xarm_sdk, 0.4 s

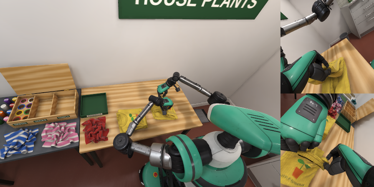R 547 52 142, -1 -21 -98, 9 97 -21, 0, tips 15 39 122, 16 55 124, 6 45 63, -10 43 56, -22 42 51. L 424 54 139, 4 -22 -98, -15 96 -22, 0, tips 15 -40 122, 16 -56 124, 7 -45 62, -10 -43 56, -22 -42 51. Base. Camera -34 487 971, 60 -24 -76, -26 -96 10
right.set_servo_cartesian([547.5, 52.1, 141.9, -167.8, 0.2, 175.1])
right.set_gripper_position(0)
right.move_thumb(15.2, 38.5, 122.5)
right.move_index(16.4, 55.1, 123.6)
right.move_middle(6.3, 44.7, 62.7)
right.move_ring(-10.0, 42.7, 55.9)
right.move_little(-21.8, 41.6, 50.8)
left.set_servo_cartesian([424.0, 53.5, 138.8, -167.3, 0.3, -171.1])
left.set_gripper_position(0)
left.move_thumb(14.7, -39.8, 122.4)
left.move_index(16.3, -55.7, 124.0)
left.move_middle(6.8, -45.1, 62.4)
left.move_ring(-10.2, -43.2, 56.0)
left.move_little(-22.0, -41.9, 51.0)
base.move(0.0, 0.0, 0.0)

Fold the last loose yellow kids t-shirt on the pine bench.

right.set_servo_cartesian([549.1, 88.5, 99.6, -164.4, 0.6, 175.0])
right.move_thumb(16.4, 46.4, 119.9)
right.move_index(17.7, 47.8, 121.0)
right.move_middle(6.3, 44.6, 63.4)
right.move_ring(-9.9, 42.2, 56.0)
right.move_little(-21.4, 41.4, 51.0)
left.set_servo_cartesian([425.7, 91.4, 95.6, -164.7, 0.4, -171.4])
left.move_thumb(16.0, -48.2, 119.5)
left.move_index(18.0, -46.3, 120.9)
left.move_middle(6.8, -44.4, 63.1)
left.move_ring(-10.7, -42.7, 55.6)
left.move_little(-21.6, -41.9, 50.9)
base.move(0.0, 0.1, 0.0)
